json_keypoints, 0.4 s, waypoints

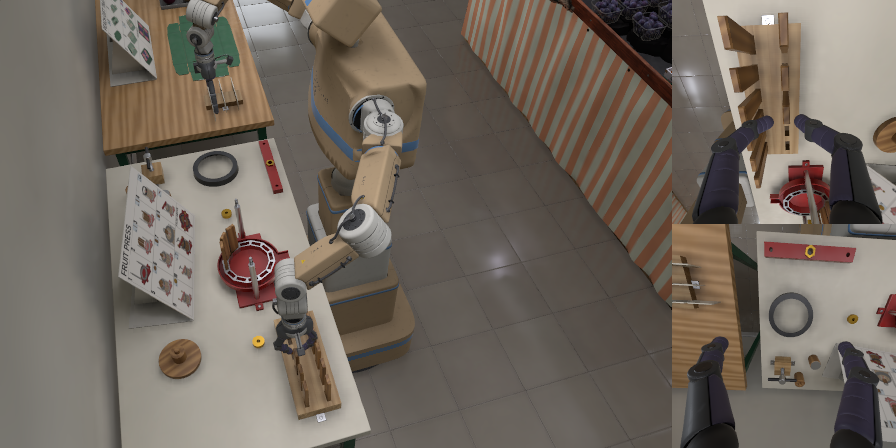R 380 -348 314, 0 0 -100, 0 100 0, 126, tips 0 -74 146, 0 74 147. L 329 555 164, -1 -1 -100, 100 -1 -1, 24, tips 0 20 146, 0 -20 147. Base. Camera 456 1266 1537, -20 -61 -77, -96 29 1
{"right": {"points": [379.8, -348.0, 434.5, 379.6, -421.3, 314.6, 379.6, -275.2, 314.3], "thumb": [0.0, -74.4, 146.1], "index": [0.0, 73.7, 146.7]}, "left": {"points": [329.9, 556.3, 284.1, 350.7, 555.2, 164.0, 307.1, 555.6, 164.3], "thumb": [0.0, 20.3, 145.8], "index": [0.0, -19.9, 146.6]}, "base": [0.0, 0.0, 0.000]}

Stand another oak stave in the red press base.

{"right": {"points": [380.2, -348.3, 434.3, 379.9, -421.5, 314.4, 380.0, -275.4, 314.2], "index": [0.0, 73.6, 146.8]}, "left": {"points": [331.0, 554.1, 263.8, 352.2, 553.7, 143.7, 308.2, 554.0, 144.0], "thumb": [0.0, 20.1, 145.7], "index": [0.0, -19.8, 146.7]}, "base": [0.2, -0.1, 0.000]}
